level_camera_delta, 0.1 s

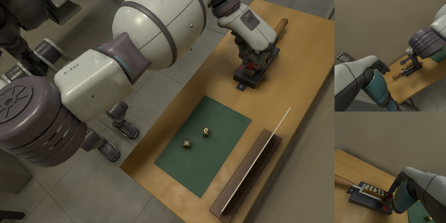R 144 514 405, 4 100 -1, 69 -4 -72, 2, tips 19 44 151, 24 76 155, 9 56 79. L 117 328 641, 0 100 0, -77 0 63, 119, tips 21 14 152, 30 -128 154, 6 -130 154. Camera 582, -16 87 46, 98 18 0

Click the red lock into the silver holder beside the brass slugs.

R500517500500500501499t508542479i509454475m500500500 L502501499500500500500t500500500i500499500
